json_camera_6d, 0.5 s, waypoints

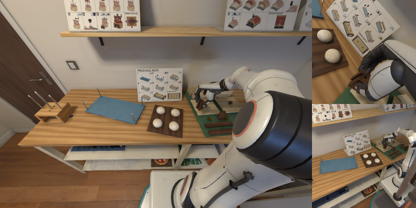R 316 -13 727, 1 71 71, -43 -63 64, 30, tips 22 41 176, 33 93 177, 9 92 178, -14 61 79, -31 60 73. Base. Head 0 44. Camera 1563, 0 -72 -69
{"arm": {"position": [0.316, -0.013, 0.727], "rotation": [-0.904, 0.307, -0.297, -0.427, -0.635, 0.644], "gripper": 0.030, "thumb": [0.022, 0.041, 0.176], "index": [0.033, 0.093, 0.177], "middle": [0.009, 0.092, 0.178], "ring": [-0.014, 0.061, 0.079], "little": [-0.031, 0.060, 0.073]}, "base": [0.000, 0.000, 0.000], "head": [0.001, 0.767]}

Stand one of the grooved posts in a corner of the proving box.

{"arm": {"position": [0.142, -0.060, 0.754], "rotation": [-0.705, 0.497, -0.507, -0.709, -0.505, 0.492], "gripper": 0.015, "thumb": [0.024, 0.073, 0.165], "index": [0.031, 0.077, 0.173], "middle": [0.008, 0.075, 0.171], "ring": [-0.014, 0.062, 0.079], "little": [-0.031, 0.059, 0.073]}, "base": [0.000, 0.000, 0.000], "head": [0.002, 0.767]}
